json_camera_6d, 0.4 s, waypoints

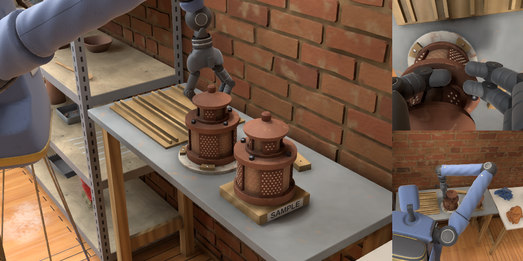R 46 -83 1671, 15 92 35, 90 -27 33, 17, tips 0 -21 158, 15 19 160, -15 19 160. Base. Camera 826, -3 -89 -45
{"arm": {"position": [0.046, -0.083, 1.671], "rotation": [-0.400, -0.272, 0.875, 0.904, -0.272, 0.329], "gripper": 0.017, "thumb": [0.000, -0.021, 0.158], "index": [0.015, 0.019, 0.160], "middle": [-0.015, 0.019, 0.160]}, "base": [0.000, 0.000, 0.000]}

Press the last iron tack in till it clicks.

{"arm": {"position": [0.046, -0.067, 1.676], "rotation": [-0.403, -0.275, 0.873, 0.903, -0.274, 0.330], "gripper": 0.018, "thumb": [0.000, -0.021, 0.159], "index": [0.015, 0.019, 0.160], "middle": [-0.015, 0.020, 0.161]}, "base": [0.000, 0.000, 0.000]}
